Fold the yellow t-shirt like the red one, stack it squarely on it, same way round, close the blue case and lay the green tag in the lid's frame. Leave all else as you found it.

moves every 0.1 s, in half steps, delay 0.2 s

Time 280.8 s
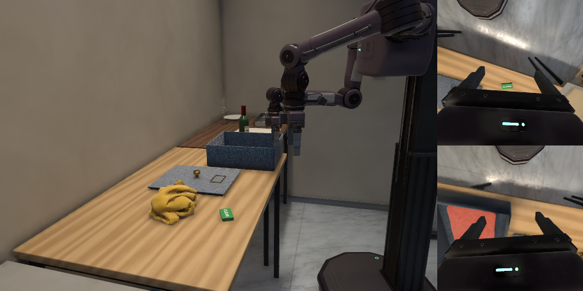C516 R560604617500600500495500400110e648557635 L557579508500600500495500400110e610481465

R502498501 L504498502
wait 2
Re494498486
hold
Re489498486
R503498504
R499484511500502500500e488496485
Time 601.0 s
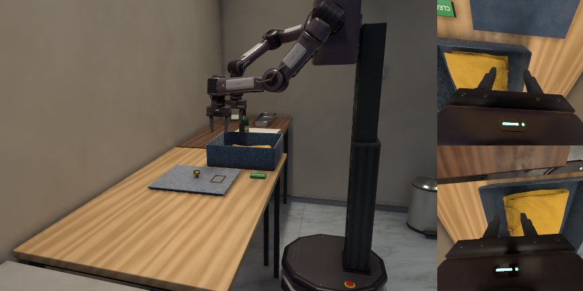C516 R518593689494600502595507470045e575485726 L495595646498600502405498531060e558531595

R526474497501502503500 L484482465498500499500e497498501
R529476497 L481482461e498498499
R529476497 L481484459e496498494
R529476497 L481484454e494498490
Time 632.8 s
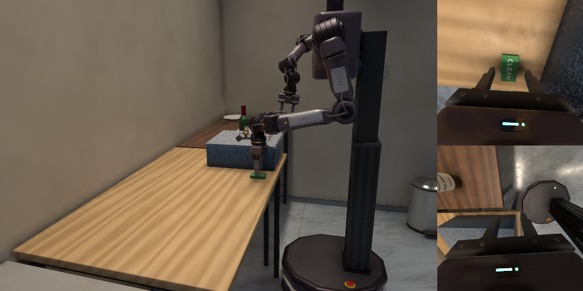C516 R589592704487599505594514470045e628493762 L539634601500600500531500595066e620561570

L501516498
hold
hold
hold
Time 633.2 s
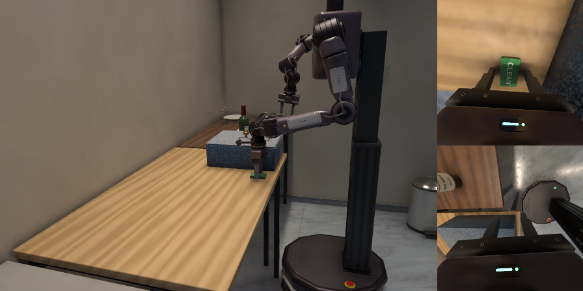C516 R589592704487599505594514470045e628493762 L538637601500600500531500595066e618561568

L503500499
L503500499500500500494
hold
hold
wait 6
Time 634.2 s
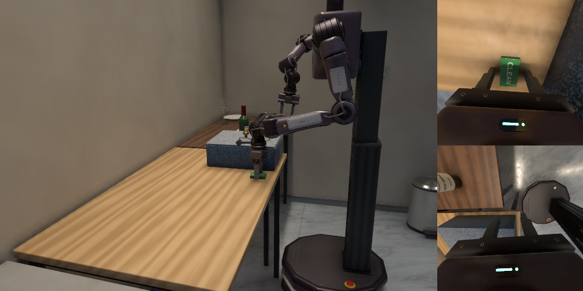C516 R589592704487599505594514470045e628493762 L539637601500600500531500595065e618561568

L501498498500500500494
hold
L501500498500500500494
hold
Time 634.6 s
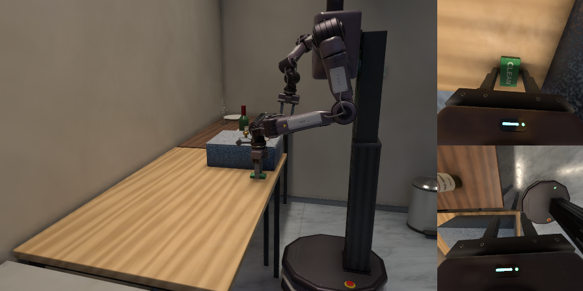C516 R589592704487599505594514470045e628493762 L539637601500600500531500595054e618561568

L501500498500500500494
hold
L501498498500500500494
hold
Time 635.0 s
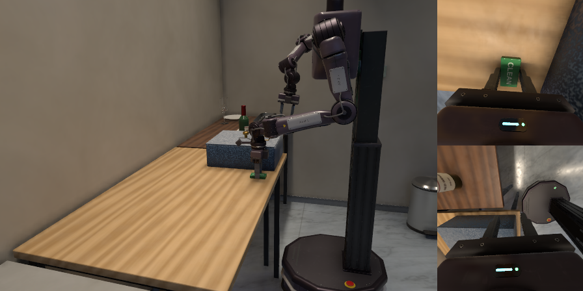C516 R589592704487599505594514470045e628493762 L539637601500600500531500595042e618561568

hold
L503500499500500500494
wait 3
L501490498
L501482498
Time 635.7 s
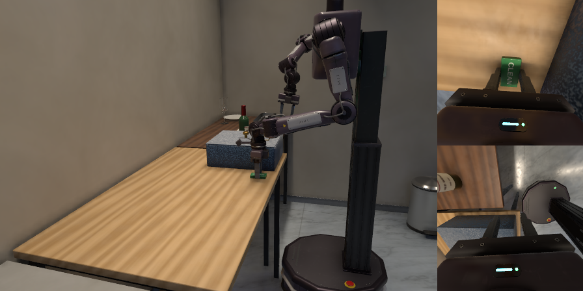C516 R589592704487599505594514470045e628493762 L539637601500600500531500595039e618561568

L501480498
L501480498
L501478498
L501478498
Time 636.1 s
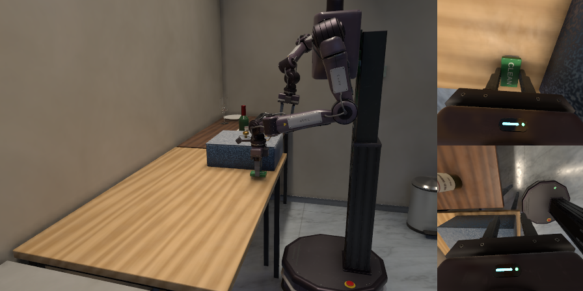C516 R589592704487599505594514470045e628493762 L539634601500600500531500595039e620561570

L501478498
L501476498
L501476498
L501476498
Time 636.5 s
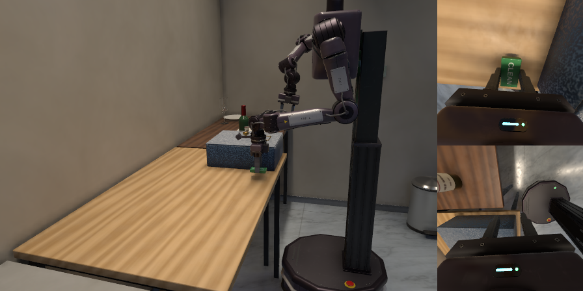C516 R589592704487599505594514470045e628493762 L539629601500600500531500595039e621561572

L501474498
L501474498
L501474498
L500472500
